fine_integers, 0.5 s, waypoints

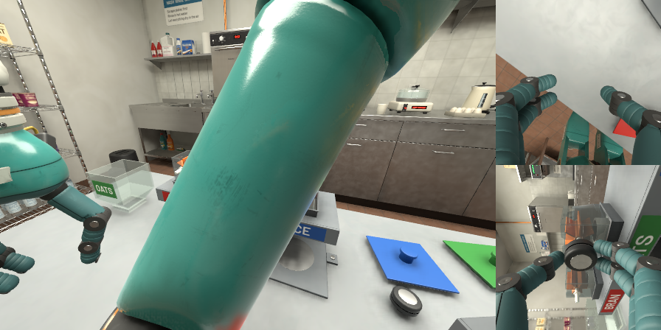R 490 36 179, 99 -9 -5, -5 -7 -100, 33, tips 0 -24 144, 12 25 146, -12 27 147. L 344 222 163, 1 1 -100, 33 -94 0, 50, tips 0 34 145, 12 -33 147, -12 -33 147. Base. Head 0 23. Camera 201 0 341, 92 0 -39, 0 -100 0
49034,3565,17879,-12561,12788,-13029,3300,0,-2407,14407,1152,2545,14605,-1151,2661,14668,34350,22223,16320,-30895,-5317,-192,5012,0,3448,14522,1151,-3268,14651,-1151,-3281,14655,0,0,0,0,3987

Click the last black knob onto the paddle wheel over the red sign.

46490,4422,18066,-12543,12851,-12984,4331,0,-3116,14512,1152,3060,14611,-1152,3123,14672,34384,22113,16320,-30880,-5384,-190,4997,0,3450,14516,1152,-3271,14657,-1151,-3283,14662,1,5,1,-3,3991
